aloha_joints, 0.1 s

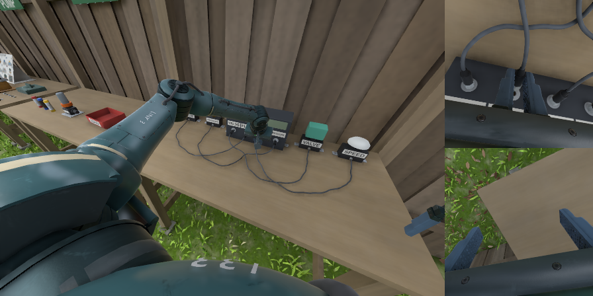R joints 76 55 -70 100 -96 100 -137, 470 -284 982, 0 0 -100, 0 100 0, 110. L joints 96 28 -119 66 81 -49 57, 675 240 912, 47 8 -88, -18 98 -1, 14. Torso joints 406. Base. Head 35 39. Camera 99 49 1345, 63 45 -63, 58 -82 0
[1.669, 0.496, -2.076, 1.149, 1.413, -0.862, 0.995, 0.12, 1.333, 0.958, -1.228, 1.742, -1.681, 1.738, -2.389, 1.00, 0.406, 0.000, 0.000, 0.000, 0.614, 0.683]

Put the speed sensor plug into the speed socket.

[1.666, 0.492, -2.074, 1.139, 1.418, -0.863, 0.988, 0.00, 1.333, 0.957, -1.228, 1.742, -1.681, 1.738, -2.389, 1.00, 0.406, 0.000, 0.000, 0.000, 0.614, 0.683]
